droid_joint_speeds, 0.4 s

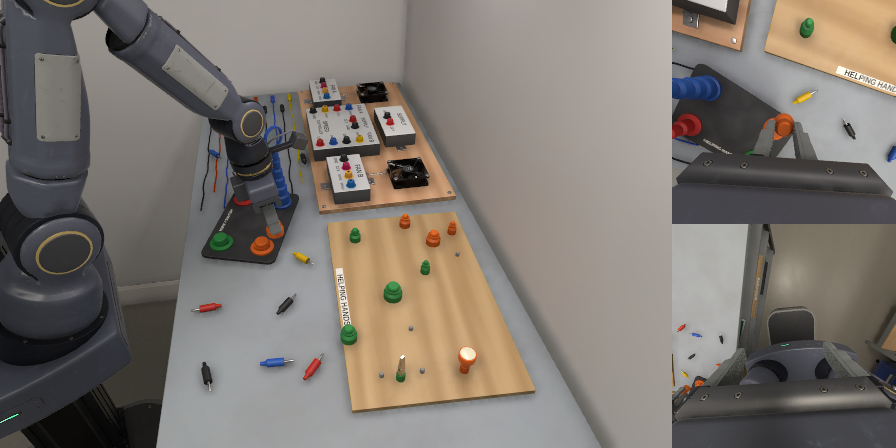R joints -61 23 -9 87 -9 87 55, 303 54 324, 0 0 -100, 0 -100 0, 110. L joints 104 0 2 124 13 30 -29, 13 529 81, 2 14 -99, 99 -14 0, 25. Torso joints 533. Base. Camera 711 338 671, -70 32 -64, 44 90 -3

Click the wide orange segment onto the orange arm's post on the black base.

[0.00, 0.00, 0.00, 0.00, 0.00, 0.00, 0.00, 0.00, 0.06, -0.01, -0.12, 0.14, 0.22, -0.08, -0.37, 1.00, 0.000, 0.000, 0.000, 0.000]
